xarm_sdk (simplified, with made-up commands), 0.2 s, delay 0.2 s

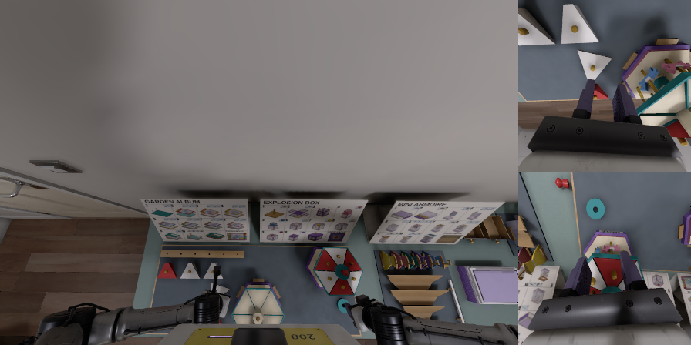R 22 -337 214, 0 0 -100, -25 97 0, 48. L 38 152 156, 0 0 -100, -23 -97 0, 31. Base. Head 0 69. Camera 216 0 994, 36 0 -93, 0 -100 0
right.set_servo_cartesian([22.2, -336.5, 214.5, 179.9, 0.0, -165.3])
right.set_gripper_position(431)
left.set_servo_cartesian([38.0, 151.7, 156.5, 180.0, 0.2, -13.2])
left.set_gripper_position(284)
base.move(0.0, 0.0, 0.0)
head.move(0.1, 68.7)

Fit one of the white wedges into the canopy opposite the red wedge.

right.set_servo_cartesian([22.4, -336.6, 214.3, 179.9, 0.0, -165.3])
left.set_servo_cartesian([55.2, 173.9, 83.7, 180.0, 0.0, -16.4])
base.move(0.0, -0.2, 0.0)
